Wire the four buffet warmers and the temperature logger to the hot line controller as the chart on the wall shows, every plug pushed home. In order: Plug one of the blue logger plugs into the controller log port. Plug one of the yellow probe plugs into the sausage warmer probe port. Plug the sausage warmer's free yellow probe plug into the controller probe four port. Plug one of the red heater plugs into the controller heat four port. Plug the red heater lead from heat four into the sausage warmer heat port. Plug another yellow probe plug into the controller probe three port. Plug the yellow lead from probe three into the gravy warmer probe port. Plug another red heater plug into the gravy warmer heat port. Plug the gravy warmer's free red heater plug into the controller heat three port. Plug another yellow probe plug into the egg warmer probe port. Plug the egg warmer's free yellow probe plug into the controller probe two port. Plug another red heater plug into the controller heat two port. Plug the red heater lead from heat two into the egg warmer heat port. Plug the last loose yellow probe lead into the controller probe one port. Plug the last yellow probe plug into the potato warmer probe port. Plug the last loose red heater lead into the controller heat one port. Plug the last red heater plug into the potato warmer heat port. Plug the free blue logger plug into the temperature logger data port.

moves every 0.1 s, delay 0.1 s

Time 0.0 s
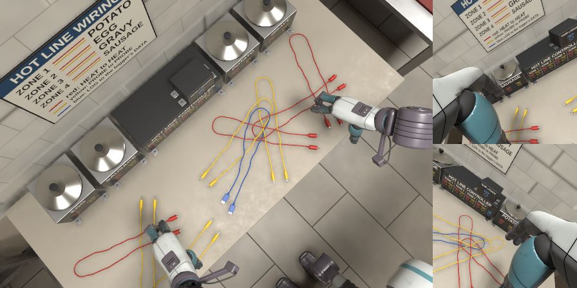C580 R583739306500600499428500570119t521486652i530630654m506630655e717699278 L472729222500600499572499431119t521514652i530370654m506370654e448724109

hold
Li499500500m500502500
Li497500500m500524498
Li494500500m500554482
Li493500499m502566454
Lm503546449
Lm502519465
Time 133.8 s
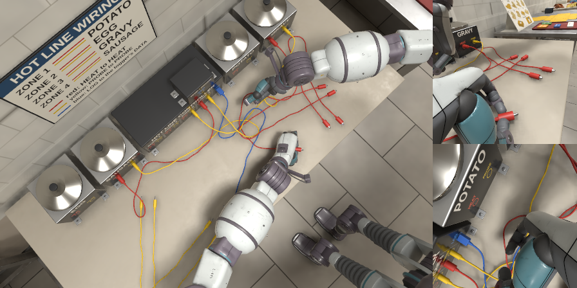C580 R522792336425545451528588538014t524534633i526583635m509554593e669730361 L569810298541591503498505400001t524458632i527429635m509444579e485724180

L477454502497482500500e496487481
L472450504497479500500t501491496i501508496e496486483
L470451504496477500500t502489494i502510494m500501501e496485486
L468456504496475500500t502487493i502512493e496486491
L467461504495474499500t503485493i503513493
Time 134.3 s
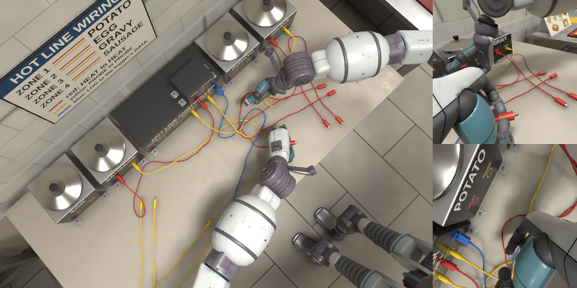C580 R522792336425545451528588538014t524534633i526583635m509554593e669730361 L558787300539591511528500404001t525458632i527429635m509444578e483717172

L465469504495473499500t502484492i503515492
L464472505495472499500
L464479505496472498500t502482491i502517491
L464484505496472498500t503482491
L464488505496472497500
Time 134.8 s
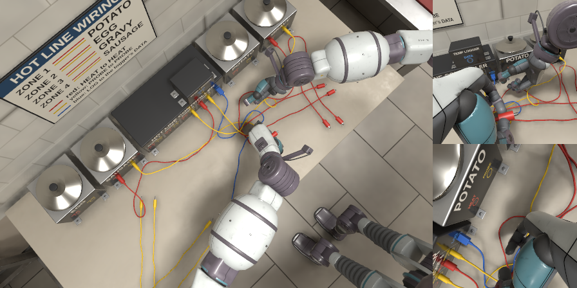C580 R522792336425545451528588538014t524534633i526583635m509554593e669730361 L540771303534592521569491428001t525458632i529429635m509444579e482712171

L464491505496472497500e500494514
L464496505496472497500e500495515
L464499505497471497500t505481489
L464505505497471496500
L464508505497472496500
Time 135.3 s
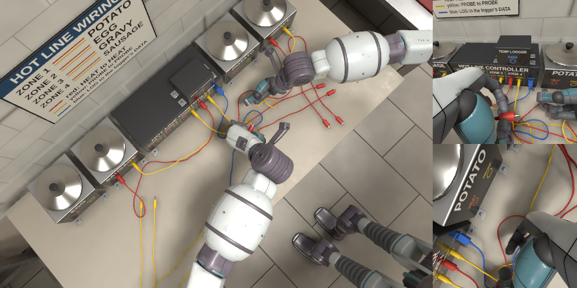C580 R522792336425545451528588538014t524534633i526583635m509554593e669730360 L521767306527591531594483470000t524458633i533431635m509444579e482711176

L464513505498472496500
L464517505499472496500
L465523505499472496500
L466529505499472496500
L467537505500473496500
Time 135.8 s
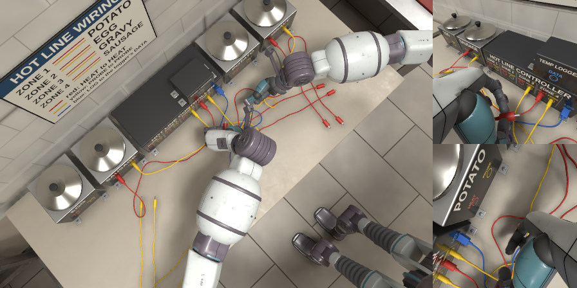C580 R522792336425545451528588538014t524534633i526583635m509554593e669730361 L502773308517590540595474518000t525458633i533431635m509444579e483716183

L468544505501474496500t506480489
L468548505501475497500
L470547506501478498500
L473540509501483498500
L477530512501488499500
